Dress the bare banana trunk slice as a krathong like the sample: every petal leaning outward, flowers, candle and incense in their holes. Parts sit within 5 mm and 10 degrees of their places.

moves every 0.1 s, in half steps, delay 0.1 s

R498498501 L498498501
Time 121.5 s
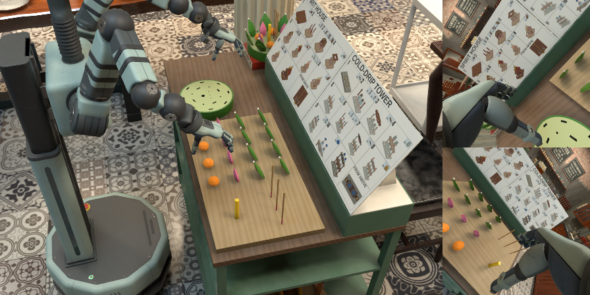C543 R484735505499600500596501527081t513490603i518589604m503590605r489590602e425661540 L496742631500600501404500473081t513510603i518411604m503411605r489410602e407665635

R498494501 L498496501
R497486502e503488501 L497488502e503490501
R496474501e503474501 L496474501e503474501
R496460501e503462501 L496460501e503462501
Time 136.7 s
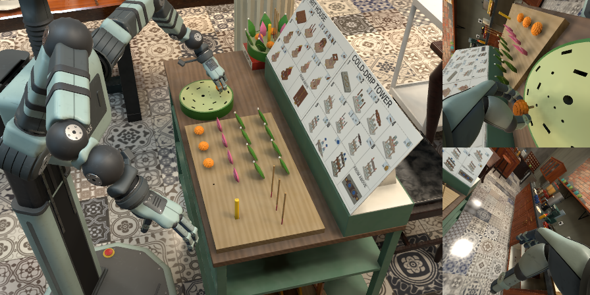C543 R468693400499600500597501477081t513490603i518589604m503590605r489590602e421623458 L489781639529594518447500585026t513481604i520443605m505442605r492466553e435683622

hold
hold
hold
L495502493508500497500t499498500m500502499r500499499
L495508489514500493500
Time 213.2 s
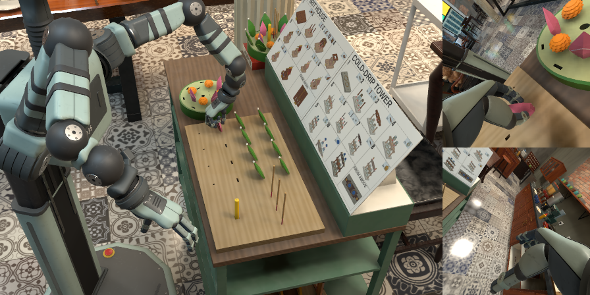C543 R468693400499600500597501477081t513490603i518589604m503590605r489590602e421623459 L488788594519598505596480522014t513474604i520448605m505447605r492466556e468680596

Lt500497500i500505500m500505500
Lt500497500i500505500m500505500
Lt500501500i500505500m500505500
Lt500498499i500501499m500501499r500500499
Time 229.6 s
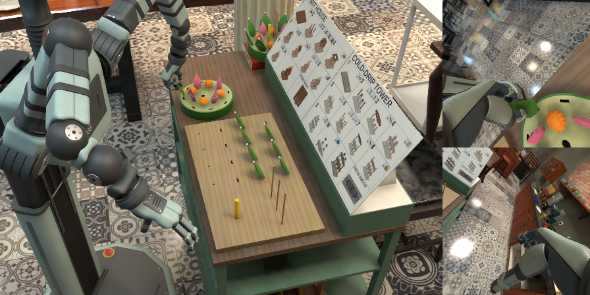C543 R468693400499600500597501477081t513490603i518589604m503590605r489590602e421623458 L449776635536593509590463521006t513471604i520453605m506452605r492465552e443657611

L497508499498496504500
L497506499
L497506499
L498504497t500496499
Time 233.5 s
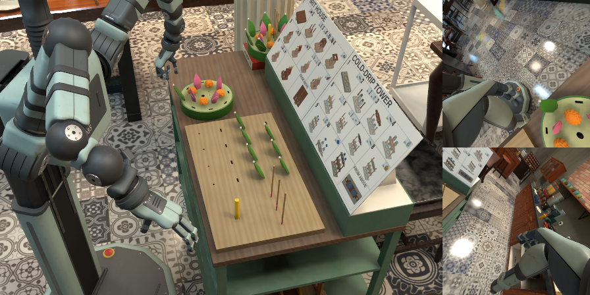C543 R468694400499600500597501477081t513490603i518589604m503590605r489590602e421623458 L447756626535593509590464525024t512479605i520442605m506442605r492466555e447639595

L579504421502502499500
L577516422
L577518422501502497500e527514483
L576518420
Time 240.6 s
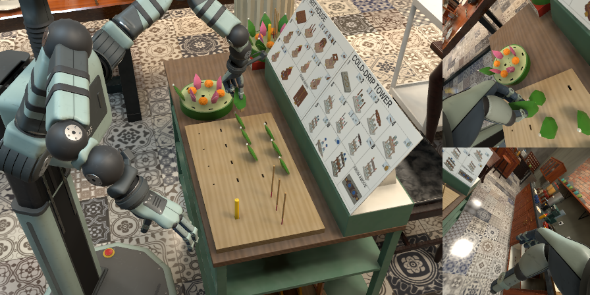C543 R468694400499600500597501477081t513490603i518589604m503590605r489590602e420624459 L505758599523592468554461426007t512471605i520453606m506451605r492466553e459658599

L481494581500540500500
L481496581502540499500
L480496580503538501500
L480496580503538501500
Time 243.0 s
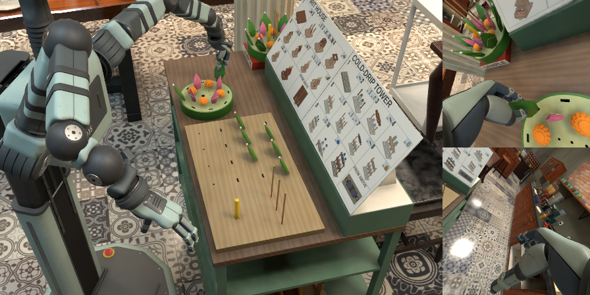C543 R468693400499600500597501477081t513490603i518589604m503590605r489590602e420624458 L489776663480593468452463421006t512471605i520453606m506451605r492466553e446680616

L498504497506488501500
L498504497
L499504498
L497504499
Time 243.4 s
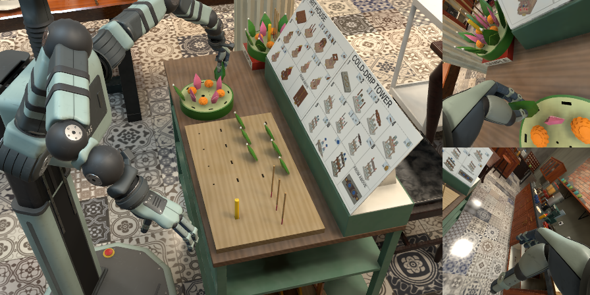C543 R468694400499600500597501477081t513490603i518589604m503590605r489590602e420624458 L490778663481593469456464417006t512471605i520453606m506451605r492466553e448680616

L496504498
L496502498
hold
hold
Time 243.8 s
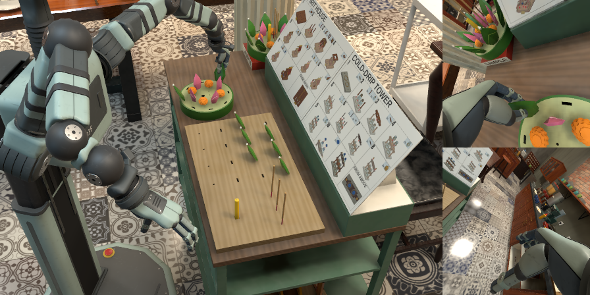C543 R468693400499600500597501477081t513490603i518589604m503590605r489590602e420624458 L489779663481593469456464418006t512471605i520453606m506451605r492466553e448681616

L498498497
hold
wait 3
L496496498
hold
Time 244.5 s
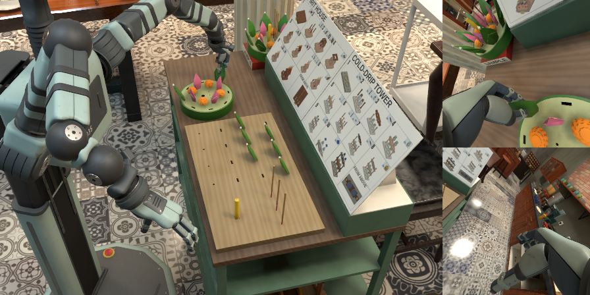C543 R468693400499600500597501477081t513490603i518589604m503590605r489590602e420624458 L489779663481593469456464418006t512471605i520453606m506451605r492466553e448681616

hold
hold
L498500497
L498504497
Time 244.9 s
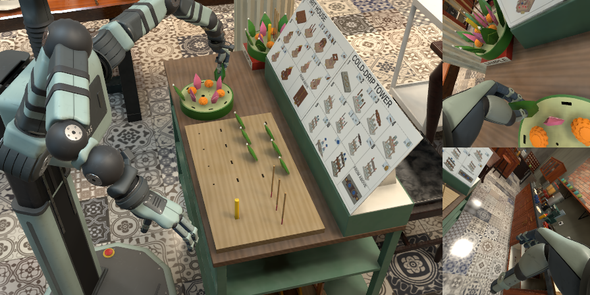C543 R468693400499600500597501477081t513490603i518589604m503590605r489590602e420624458 L489779663481593469456464418006t512471605i520453606m506451605r492466553e448681616

L496508498
L496508498
L498506497
L498504497
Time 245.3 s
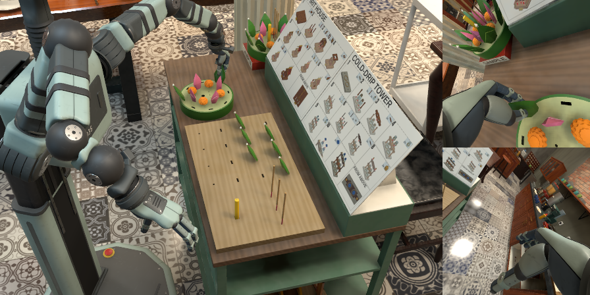C543 R468693400499600500597501477081t513490603i518589604m503590605r489590602e420624458 L489781663481593469456464418006t512471605i520453606m506451605r492466553e448683615

L497502499
L497502499t501497499m500501500
Lt500499500i500501500m500501500
Lt500501500i500499500m500499500
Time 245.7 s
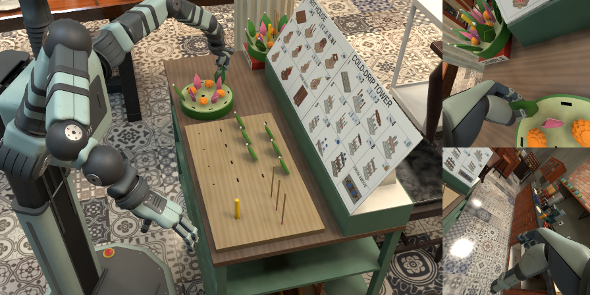C543 R468693400499600500597501477081t513490603i518589604m503590605r489590602e420624458 L489782663481593469456464418007t512471605i521452606m506451605r492466553e448684615

hold
Lt500501500i500499500m500498500
Lt500501500i500498500m500498500
Lt500503500i500497500m500496500
Lt500506500i500492500m500493500r500500501
Lt500507499i500491499m500493500r500500502
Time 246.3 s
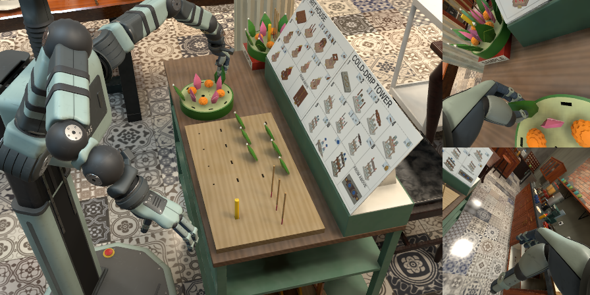C543 R468693400499600500597501477081t513490603i518589604m503590605r489590602e420624458 L489782663481593469456464418011t512473605i520450606m506448605r492466553e448684615

Li499494499m500496500
Lt500503500
Lr500500501
L497494499
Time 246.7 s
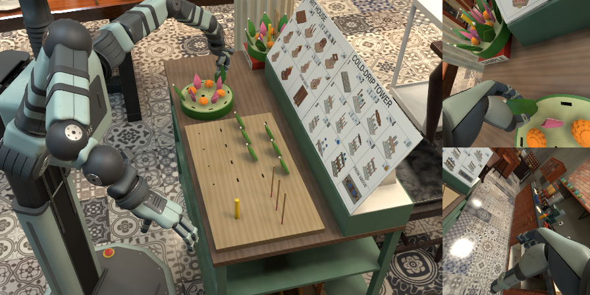C543 R468693400499600500597501477081t513490603i518589604m503590605r489590602e420624458 L489782663481593469456464418025t512480604i520443605m506442605r492466555e448684615

L501478504
L504458509
L511436516
L514418520
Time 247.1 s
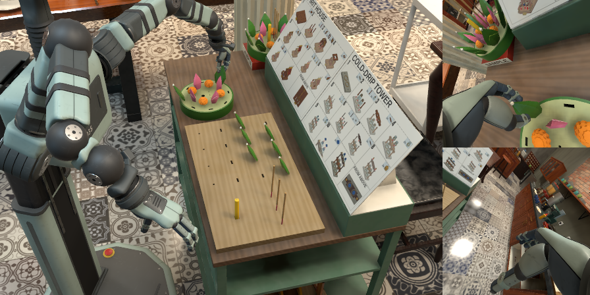C543 R468693400499600500597501477081t513490603i518589604m503590605r489590602e420624458 L491775665481593469456464418025t512480605i519442605m506442605r492466555e448680615

L521404510503506498500
L528402491508512494500
L533420456512516492500
L534444426516518491500
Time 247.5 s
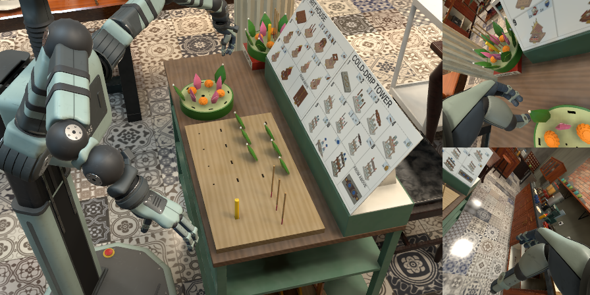C543 R468693400499600500597501477081t513490603i518589604m503590605r489590602e420624458 L497757664483595475449470419025t512480605i519442605m506442605r492466555e446667613

L530472403515518490500e487438485
L529492395513518491500e494458487
L528506393512518489500
L525512392512518489500
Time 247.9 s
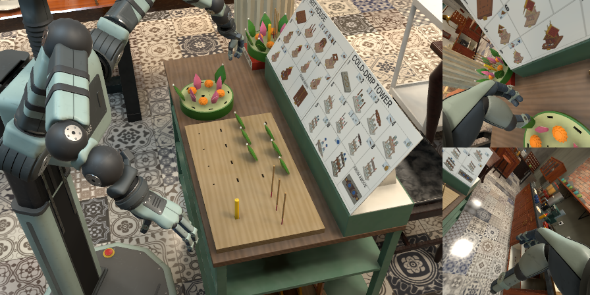C543 R468693400499600500597501477081t513490603i518589604m503590605r489590602e421623458 L504754643487598488437482424025t512480605i519442605m506442605r492466555e445656610

L525512392511518488500
L525512392511518488500
L523514392511518488500
L524512394513518486500
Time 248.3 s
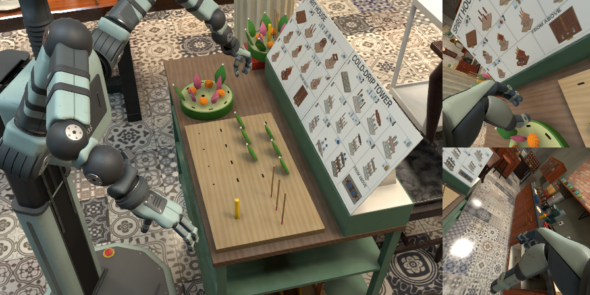C543 R468694400499600500597501477081t513490603i518589604m503590605r489590602e421623459 L509757624494600496428493431025t512480605i519442605m506442605r492466555e448654606

L524514394510520486500
L524514394510520486500
L524514394509518484500e551514455
L525512395509518484500e554518448
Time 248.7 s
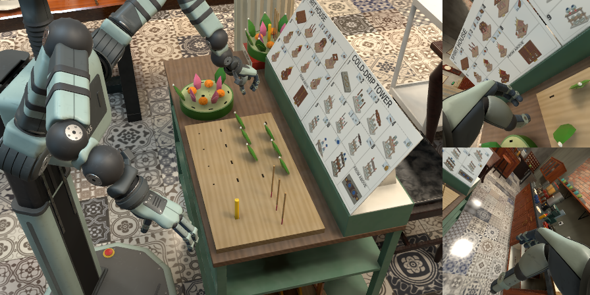C543 R468693400499600500597501477081t513490603i518589604m503590605r489590602e421623459 L516761599506600505418508443025t512480605i519442605m506442605r492466555e460655596

L525512395509518484500
L524512394509518484500
L524514394507518485500
L522514395507518485500
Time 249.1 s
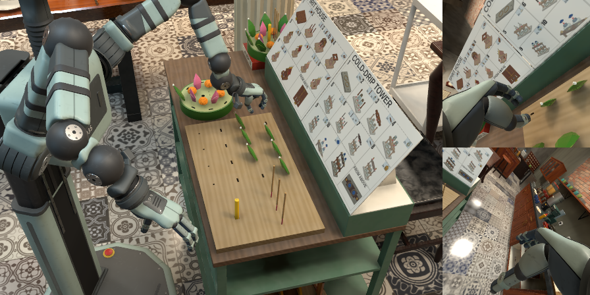C543 R468694400499600500597501477081t513490603i518589604m503590605r489590602e421623459 L522764578517598510413520455025t512480605i519442605m506442605r492466555e471659581

L523514396506520484500
L523514396506520484500
L523516396506518484500
L525518400506518484500
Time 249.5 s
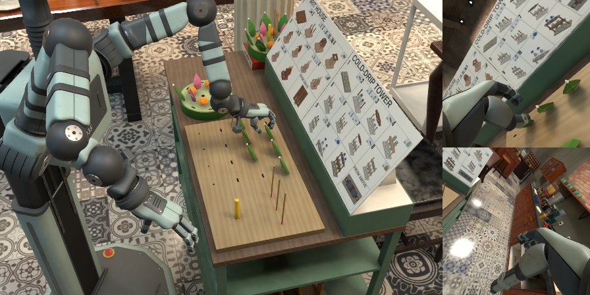C543 R468694400499600500597501477081t513490603i518589604m503590605r489590602e421623459 L528767556530595511410532469025t512480605i519442605m506442605r492466555e479667563

L526522411504516485500
L524524425503514486500
L519526453500510490500
L513524476501506494500
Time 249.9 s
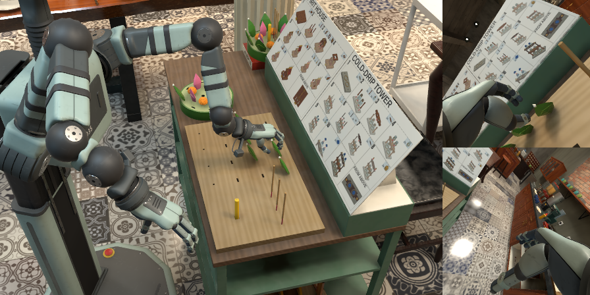C543 R468694400499600501597501477081t513490603i518589604m503590605r489590602e421623459 L534772540540591510411541479025t512480605i519442605m506442605r492466555e482676551

L507514493
hold
hold
hold
hold
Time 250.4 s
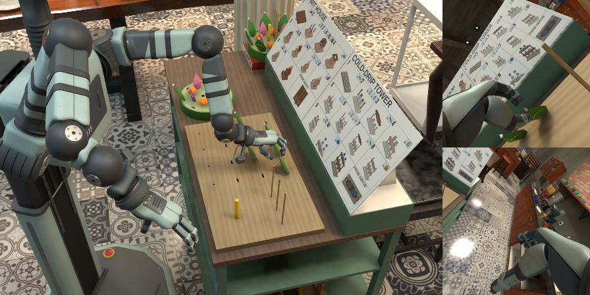C543 R468694400499600501597501477081t513490603i518589604m503590605r489590602e421623459 L535774539540591510411542480025t512480605i519442605m506442605r492466555e482678549

hold
L498498504
hold
L499500503
L498500501
